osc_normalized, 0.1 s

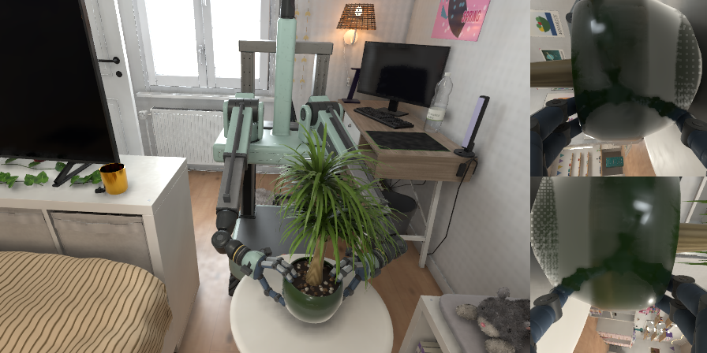R 737 28 644, 54 83 -14, 0 17 99, 86, tips 0 -60 146, 12 44 148, -12 42 148. L 720 172 644, 57 -81 -13, -4 13 -99, 87, tips 0 66 144, 12 -39 147, -12 -38 147. Camera 1327 -18 1293, -89 -3 -46, -5 100 3

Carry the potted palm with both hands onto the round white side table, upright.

[0.003, -0.008, -0.015, 0.000, 0.000, 0.000, -0.13, 0.000, 0.000, 0.000, 0.000, 0.000, 0.000, 0.000, 0.000, 0.000, -0.003, 0.005, -0.021, 0.000, 0.000, 0.000, -0.14, 0.000, 0.000, 0.000, 0.000, 0.000, 0.000, 0.000, 0.000, 0.000]
